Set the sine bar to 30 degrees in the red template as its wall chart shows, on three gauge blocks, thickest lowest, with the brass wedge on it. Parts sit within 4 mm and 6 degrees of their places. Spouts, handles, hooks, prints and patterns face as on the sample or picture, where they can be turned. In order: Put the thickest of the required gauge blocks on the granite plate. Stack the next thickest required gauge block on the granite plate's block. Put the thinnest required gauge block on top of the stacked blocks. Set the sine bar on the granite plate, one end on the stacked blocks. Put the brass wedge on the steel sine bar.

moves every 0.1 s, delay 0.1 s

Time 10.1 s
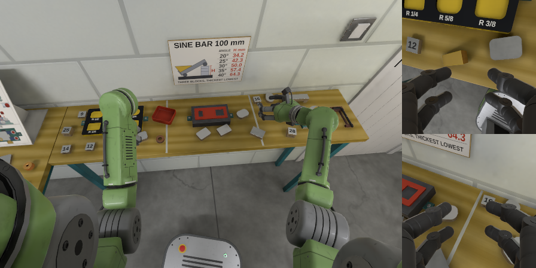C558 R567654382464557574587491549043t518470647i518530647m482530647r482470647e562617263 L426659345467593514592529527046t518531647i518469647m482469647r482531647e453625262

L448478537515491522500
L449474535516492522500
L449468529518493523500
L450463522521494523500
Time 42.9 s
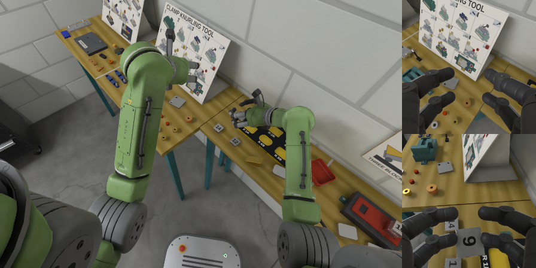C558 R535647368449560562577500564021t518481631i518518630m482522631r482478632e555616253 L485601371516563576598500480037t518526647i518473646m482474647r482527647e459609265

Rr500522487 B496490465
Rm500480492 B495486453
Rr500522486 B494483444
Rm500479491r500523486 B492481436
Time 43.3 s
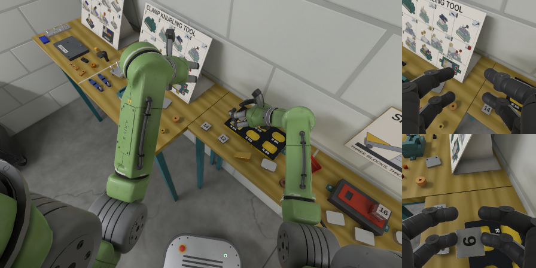C558 R536647368449560562577500564021t518481631i518518630m482522631r482478632e556616253 L486601371516563576598499480037t518526647i518473646m482474647r482527647e460609264

B491480429
Rr500523485 B490479424
Rm500478490r500524485 B490478421
B490477422
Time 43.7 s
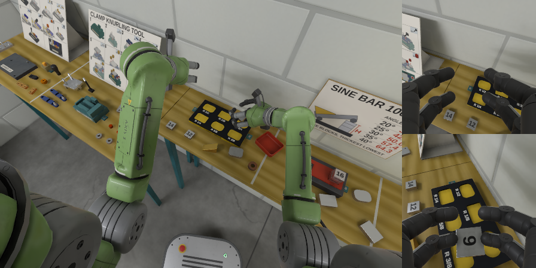C558 R535647368449560562577500564021t518481631i518518630m482522631r482478631e555616253 L485601371516563576598500480037t518526647i518473646m482474647r482527647e458609264

Rr500525485 B491478423
Rm500477489r500525484 B491479427
B492481432
Rr500526484 B493483441
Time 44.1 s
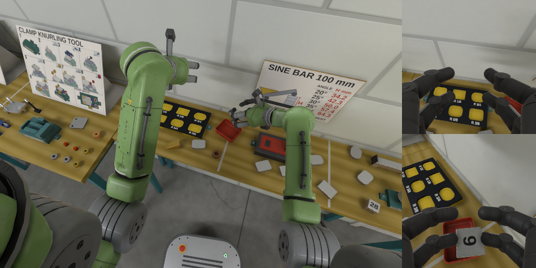C558 R535647368449560562577500564021t518481631i518518630m482522631r482478631e554616253 L485601371515563576598500480037t518526647i518473646m482474647r482527647e458609265

Rm500476488 B494485450
Rr500526483 B495488461
Rm500475488r500527483 B497492473
B499496485
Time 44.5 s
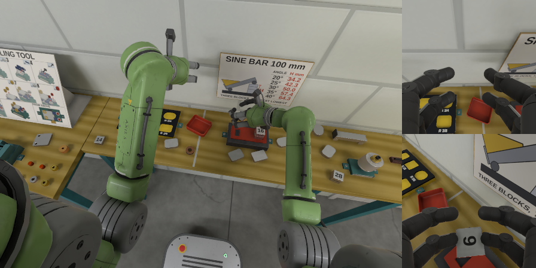C558 R535647368449560562577500564021t518481631i518518630m482522631r482478631e554616254 L485601371515563576598500480037t518526647i518473646m482474647r482527647e458609265

Rm500475487r500527482
Rr500528482
Rm500474487
Rr500529481
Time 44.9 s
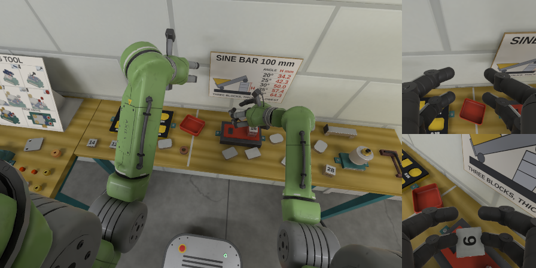C558 R535647368449560562577500564021t518481631i518518630m482522631r482478631e555616253 L485601371515563576598500480037t518526647i518473646m482474647r482527647e458609265

Rm500473486
hold
hold
hold
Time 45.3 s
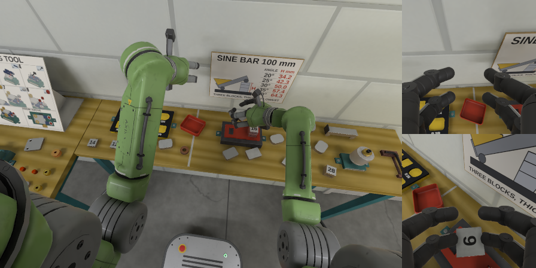C558 R535647368449560562577500564021t518481631i518518630m482522631r482478631e555616253 L485601371516563576598500480037t518526647i518473646m482474647r482527647e459609265

Rm500472485
Rr500529480
hold
hold
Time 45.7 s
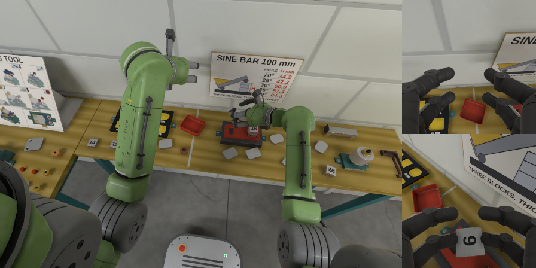C558 R535647368449560562577500564021t518481631i518518630m482522631r482478631e555616253 L485601371516563576598500480037t518526647i518473646m482474647r482527647e459609265

Rm500472484
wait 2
R503499497500495500500
R507499495500490500500
R512500494500484500500
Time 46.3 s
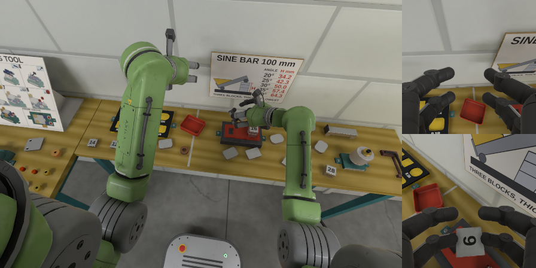C558 R536646368448560561576500566021t518481631i518518630m482522631r482478631e555616254 L485601371516563576598500480037t518526647i518473646m482474647r482527647e459609265

R515501493500479500500
R517501491500474499500
R518500490500473499500m500472483
R517501491500474500500
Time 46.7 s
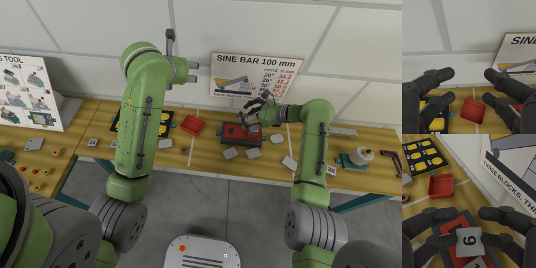C558 R541647365433560543553499584021t518481631i518518630m482522631r482478631e560614264 L485601371516563576598500480037t518526647i518473646m482474647r482527647e459609265

R514504492500478500500
R510507494500485499500
R505509495500491499500
R501506497
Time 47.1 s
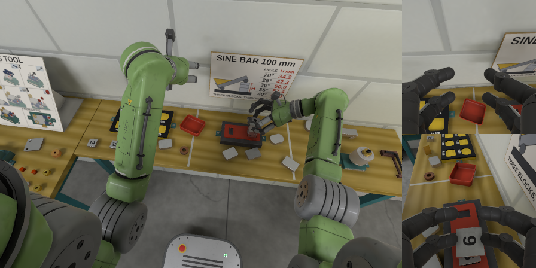C558 R547649361423560521525499597021t518481631i518518630m482522631r482478631e567609276 L485601371516563576598500480037t518526647i518473646m482474647r482527647e458609264

R499501498500499500500
R499500499
hold
hold
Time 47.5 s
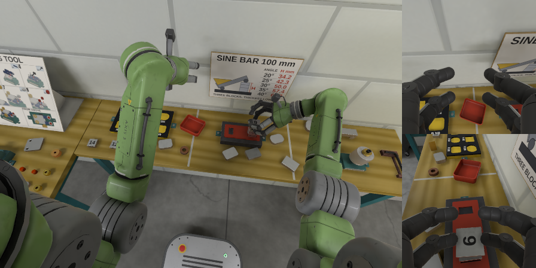C558 R547651360422560518521499598021t518481631i518518630m482522631r482478631e568609277 L485601371516563576598500480037t518526647i518473646m482474647r482527647e458609265

hold
hold
hold
Rm500471482
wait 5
R500506498500498499500
R501512497500496499500
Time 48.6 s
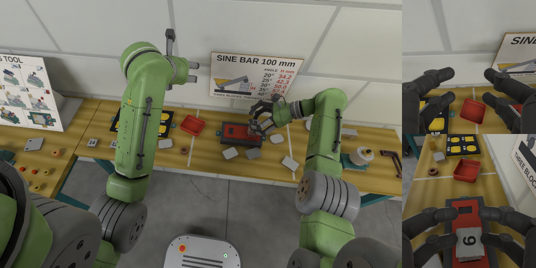C558 R547651360422560518521499598021t518481631i518518630m482521631r482478631e568609277 L485601371516563576598500480037t518526647i518473646m482474647r482527647e458609264

R501514498
R501511499500499500500
R500509499
R500506499
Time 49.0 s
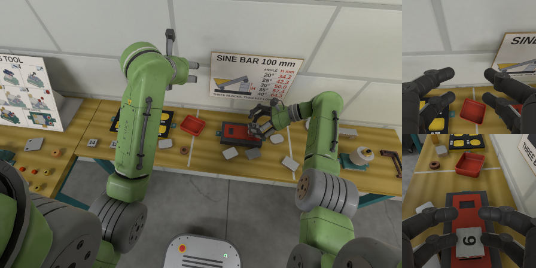C558 R548657360422560514518499598021t518481631i518518630m482521631r482478631e569610279 L485601371516563576598500480037t518526647i518473646m482474647r482527647e458609264

R499504498
hold
hold
hold
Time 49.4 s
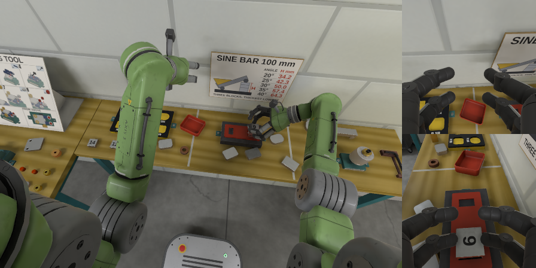C558 R548658360422560515518499598021t518481631i518518630m482522631r482478631e569611280 L485601371516563576598500480037t518526647i518473646m482474647r482527647e459609265

Rm500504498r500496499
Rm500511504r500489504
Rm500511504r500489504
Rm500512503r500488503
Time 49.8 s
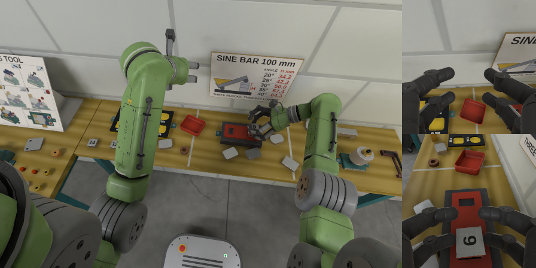C558 R548659360422561515518499598021t518481631i518518630m482528632r482472633e569611279 L485601371516563576598500480037t518526647i518473646m482474647r482527647e458609265

Rm500503503r500497503
Rm500497503r500503503
Rm500495503r500505503
Rm500496503r500504503
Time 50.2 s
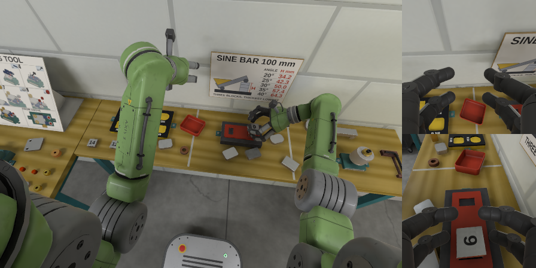C558 R548659360422561515518499598022t518481631i518518630m482532636r482468637e569611279 L485601371516563576598500480037t518526647i518473646m482474647r482527647e458609265

Rm500498503r500501503
Rm500500503r500499503
Rm500502502r500498502
Rm500503502r500497502
Rm500503502r500497502
Rt500494505i500507506m500508504r500492504
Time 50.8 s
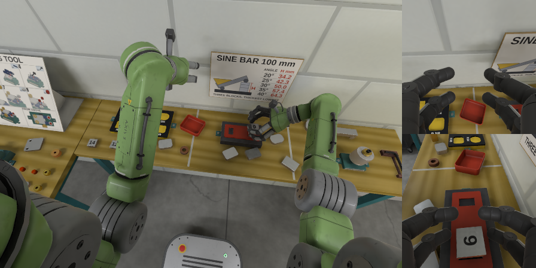C558 R548659360422561515518499598021t518481631i518518630m482532641r482467641e569611279 L485601371516563576598500480037t518526647i518473646m482474647r482527647e458609265

Rt500479515i500524516m500520507r500482507
Rt500459517i500543517m500531506r500471506
Rt500459510i500546509m500531502r500473502
Rt500468501m500522498r500478498
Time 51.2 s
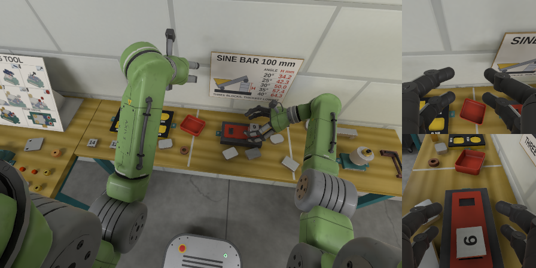C558 R548659360422561515518499598085t518450648i518551649m482558649r482443649e569611279 L485601371516563576598500480037t518526647i518473646m482474647r482527647e458609265

Ri500515497
Rt500492498
Rt500498499i500502499
hold
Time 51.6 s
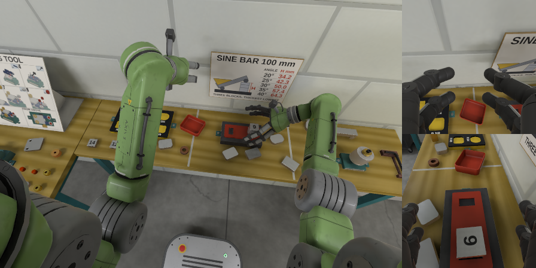C558 R548659360422561515518499598126t518426647i518573647m482574647r482427647e569611279 L485601371516563576598500480037t518526647i518473646m482474647r482527647e458609265

R500494499
R500486499
R509482499499504500500
R523482498498510500500
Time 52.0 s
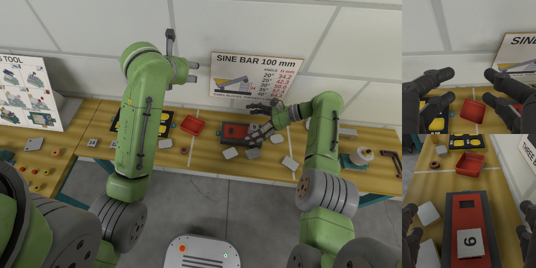C558 R548655360422561515518499598126t518426647i518574646m482574647r482427647e569610279 L485601371516563576598500480037t518526647i518473646m482474647r482527647e458609264

R538488497498516500500
R548494497498521500500
R552499498497524500500
R553500498497524500500
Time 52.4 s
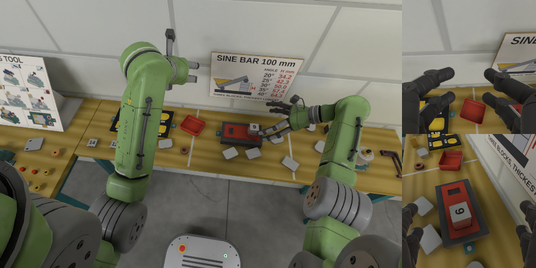C558 R565651360428561532543502590126t518426647i518574646m482574647r482427647e572609273 L485601371516563576598500480037t518526647i518473646m482474647r482527647e458609265

R553500498497524499500
R553500498497524499500
R553500499497524499500
R553499499497525499500
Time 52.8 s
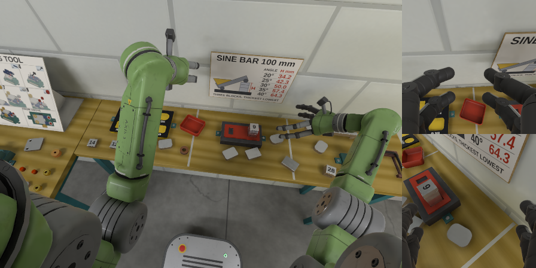C558 R589651360443564552571506570126t518426647i518574646m482574647r482427647e576610268 L485601371516563576598500480037t518526647i518473646m482474647r482527647e458609265

R552499499497525499500
R552499499497525499500
R552499499497524499500
R553500499497524499500
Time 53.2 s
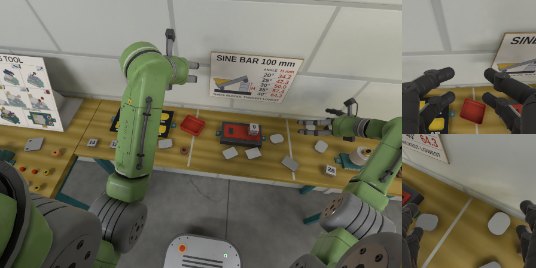C558 R612651361465567566591509540126t518426647i518574646m482574647r482427647e579610265 L485601371516563576598500480037t518526647i518473646m482474647r482527647e458609265

R552500500497525499500
R552500500497525499500
R549503501497523499500
R545505502497521499500
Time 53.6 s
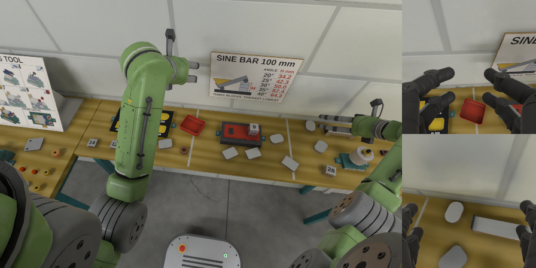C558 R635652361489570571599510506126t518426647i518574646m482574647r482427647e584609265 L485601371516563576598500480037t518526647i518473646m482474647r482527647e458609265

R533509503498516499500
R518512504499510499500
R506511503
R500504501
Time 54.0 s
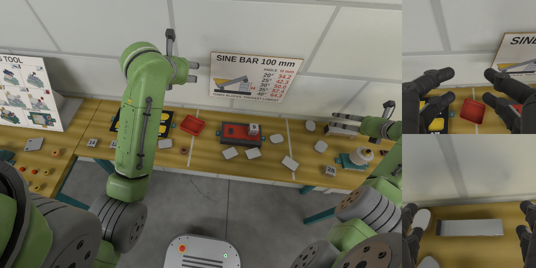C558 R648657363503572570599510486126t518426647i518574646m482574647r482426647e588608268 L485601371516563576598500480037t518526647i518473646m482474647r482527647e458609265

hold
hold
hold
hold
hold
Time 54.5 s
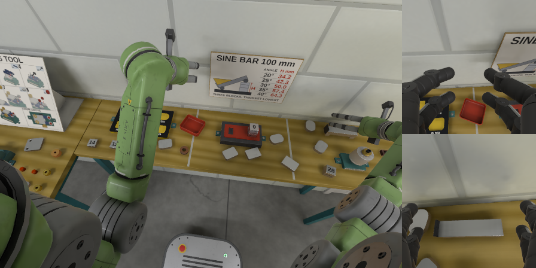C558 R648657363503572570599509486126t518426647i518574646m482574647r482426647e588609268 L485601371516563576598500480037t518526647i518473646m482474647r482527647e458609265

R498499500
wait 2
R499500499
R499507501500501500500
R498515503
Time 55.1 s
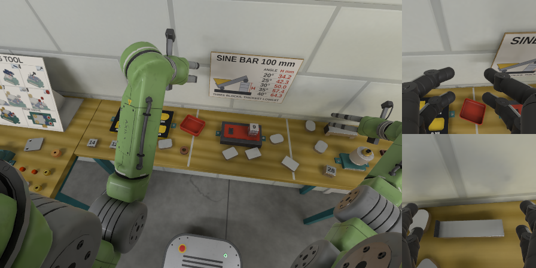C558 R648658363503572570599509486126t518426647i518574646m482574647r482426647e588609268 L485601371516563576598500480037t518526647i518473646m482474647r482527647e458609265

R497519504
R498518504
R498515503
R498510501
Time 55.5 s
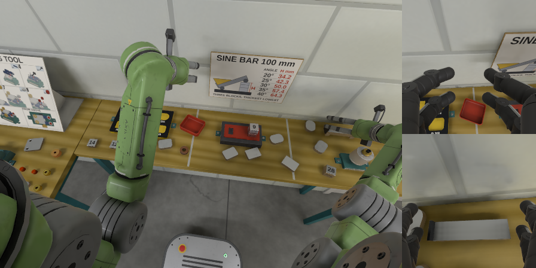C558 R647665365504572570599509485126t518426647i518574646m482574647r482426647e588611269 L485601371516563576598500480037t518526647i518473646m482474647r482527647e458609265

R498504500
hold
hold
hold
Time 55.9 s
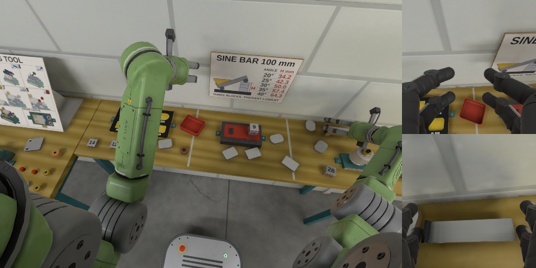C558 R647668365504572570599509485126t518426647i518574646m482574647r482426647e588612270 L485601371516563576598500480037t518526647i518473646m482474647r482527647e458609265

Rm500500499r500499499
Rm500493502r500507502
Rm500487504r500512504
Rm500486504r500513504
Rm500487503r500515504
Rm500485503
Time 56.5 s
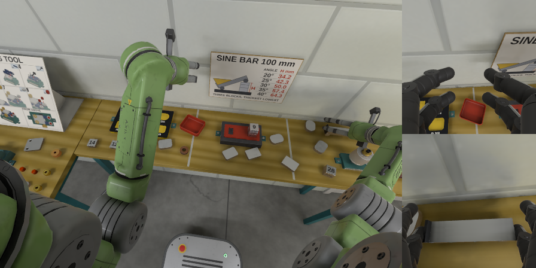C558 R647668365504572570599509485126t518426647i518574646m482567648r482432648e588612270 L485601371516563576598500480037t518526647i518473646m482474647r482527647e458609265

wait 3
R499490499
R498480499
R497467500
R492461499500500499500
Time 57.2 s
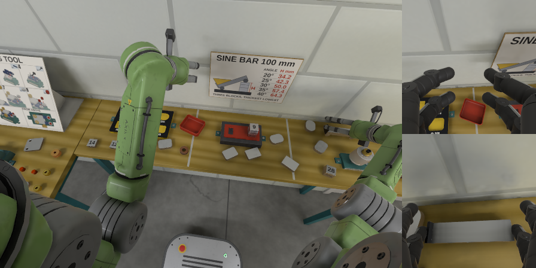C558 R647665365504572570599509485126t518426647i518574646m482565649r482434649e588611269 L485601371515563576598500480037t518526647i518473646m482474647r482527647e458609264

R483456499500500498500e487494495
R473455499499500497500
R462461499499500495500
R453469499499499494500
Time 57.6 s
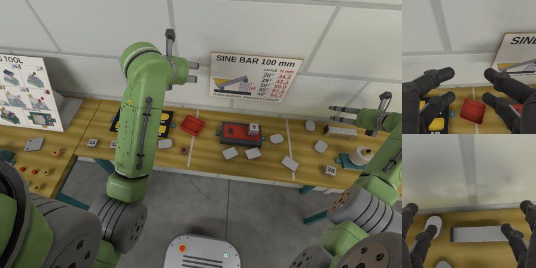C558 R641647365506572569599506485126t518426647i518574646m482553651r482445652e582608267 L485601371515563576598500480037t518526647i518473646m482474647r482527647e458609265

R446479499499499493500
R443486499499499493500e467512484 Le501500501
R442491499499499493500e470519485 Le501500501
R442493499499500493500e473516484
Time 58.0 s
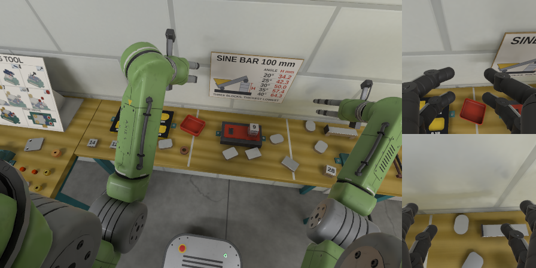C558 R620637365513572569599496485126t518426647i518574646m482553651r482445652e569610260 L485601371515563576598500480037t518526647i518473646m482474647r482527647e458609265

R443493499499500493500e476509484
R443493498498499493500e479507487 Le500500501
R442492498498499492500e483509491 Le500499499
R442492499499499492500e485507492
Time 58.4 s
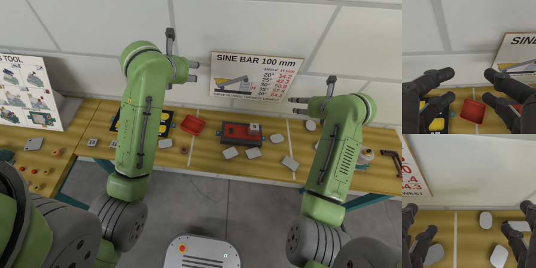C558 R596634364521571567598485486126t518426647i518574646m482553651r482445652e558615254 L485601371516563576598500480037t518526647i518473646m482474647r482527647e459609265

R443492499499499493500e487503495
R443492499499500493500
R443492499499500493500
R443493498499499493500
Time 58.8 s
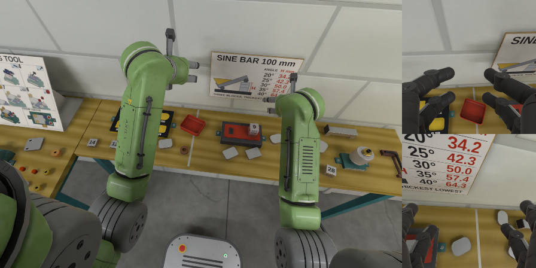C558 R572631364529569566595473486126t518426647i518574646m482553651r482445652e552617251 L485601371516563576598500480037t518526647i518473646m482474647r482527647e459609265

R443497498499499493500
R445502499499499493500
R452516499499500494500
R461529499499500495500
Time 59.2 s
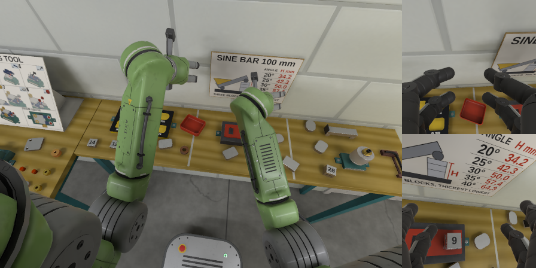C558 R549629364536566566592463487126t518426647i518574646m482553651r482445652e547616254 L485601371515563576598500480037t518526647i518473646m482474647r482527647e459609265

R476537499
R490536499500499499500
R498529498
R500520498
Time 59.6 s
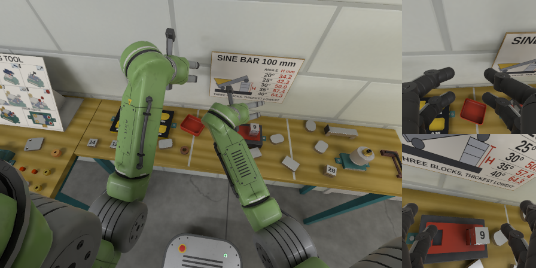C558 R538643363540565565590458487126t518426647i518574646m482553651r482445652e544619254 L486601371516563576598500480037t518526647i518473646m482474647r482527647e459609265

R500510499
R500503499
hold
hold
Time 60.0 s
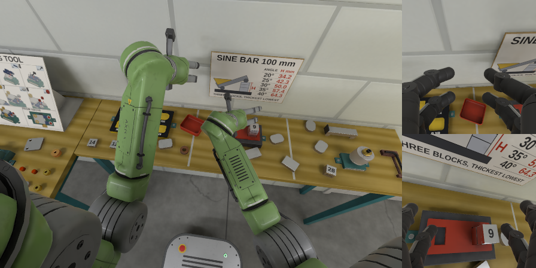C558 R537649363539565565590458488126t518426647i518574646m482553651r482445652e544621253 L485601371516563576598500480037t518526647i518473646m482474647r482527647e459609265

hold
R501499499
R502499498
hold
hold
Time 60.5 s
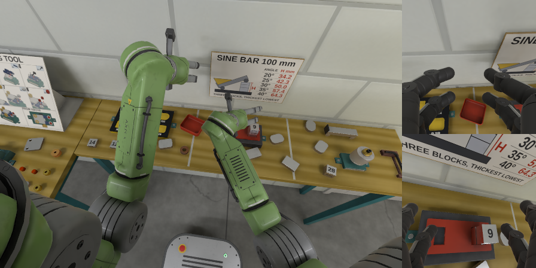C558 R538649363539565565590458488126t518426647i518574646m482553651r482445652e545621253 L485601371516563576598500480037t518526647i518473646m482474647r482527647e459609265

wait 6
R500489499t500508500i500494500m500511495r500488495 L492499500500498500500
R501477499t500513500i500489500m500505495r500494495 L482499501500496500500
R501465499t500515500i500488500m500500496r500498496 L472499502500493500500
R502456498499500500500t500512500i500489500m500493499r500505498 L464499503500491500500
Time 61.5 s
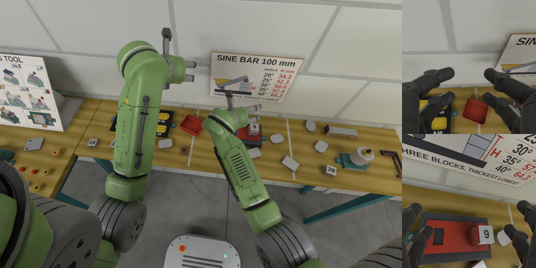C558 R538644363539565565590458488117t518434647i518567647m482559648r482439649e544620253 L482601371514563576598500483037t518526647i518473646m482474647r482527647e458609265

R504448496t500509500i500488500m500489500r500509499 L457499504500490500500
R507446494499500499500t500507500i500488500m500488500r500510499e497487510 L454500504500489500500
R515450489498499498500t500505500i500488500m500489500r500511500e499492508 L457500504500489501500
R524457484496498498500t500505500i500488500m500489500r500512500 L463499503501491501500
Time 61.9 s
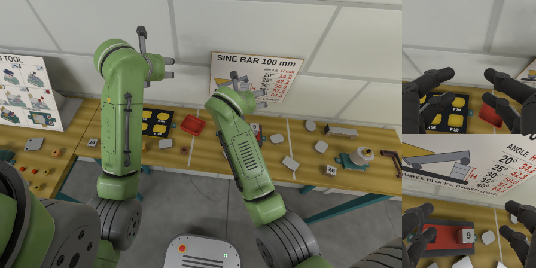C558 R539624362539565565590457489089t518448647i518553647m482548647r482448647e543614257 L464601373503563577600499497037t518526647i518473646m482474647r482527647e456609265

R536473479493496497500t500506500i500488500m500488500r500512500 L473498502501493500500
R545490475491493496500t500507500i500488500m500488500r500512500 L482498501500495500500
R551500477487490494500t500508500i500488500m500494500r500512500 L492499499
R554503483483486492500t500508500i500490500m500495500r500506500
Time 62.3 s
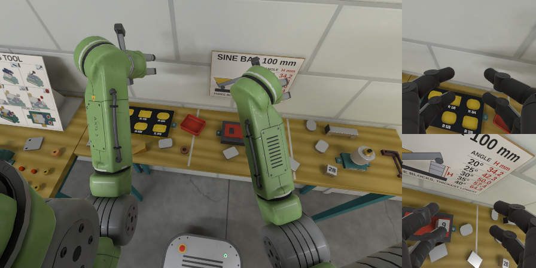C558 R553612354538569561588453499067t518455647i518538647m482534647r482462647e547611254 L452600375495563577600499507037t518526647i518473646m482474647r482527647e455609266

R554503490479483491500t500511500i500495500m500496500r500505500 L501500499
R553503493477482490500t500512500i500496500r500504500e507491509 Le501523521
R552502496477481491500t500506499i500489498m500489498r500512498
R552502499477479492500t500502500i500499500m500499500r500502500
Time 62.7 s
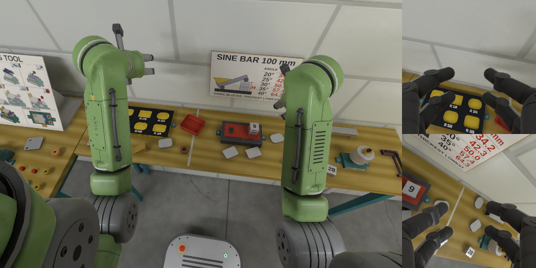C558 R576614349534580549578447533046t518468647i518529647m482529647r482470647e552608256 L451601375494563577600500508037t518526647i518473646m482474647r482527647e454612270

R553502500478478493500t500502500
R553502499479478494500t500502500
R553502500479477496500i500502500
R554502502479477497500
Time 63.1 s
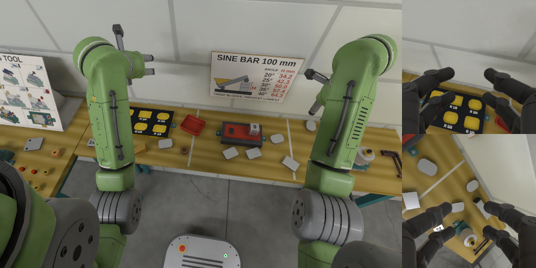C558 R598615348530590531556457571040t518472647i518528647m482527647r482473647e561601267 L451601375494563577600500508037t518526647i518473646m482474647r482527647e454615271

R553502507481479497500
R553503512484482497500
R551503516488485498500
R549505519491488499500
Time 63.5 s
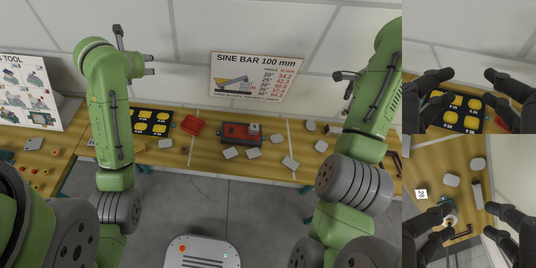C558 R621617351526596512529480594040t518472647i518528647m482527647r482472647e574592281 L451601375494563577600500508037t518526647i518473646m482474647r482527647e454615271

R545514520494492499500
R538526519497495499500
R526539514499497499500
R515549509500498499500
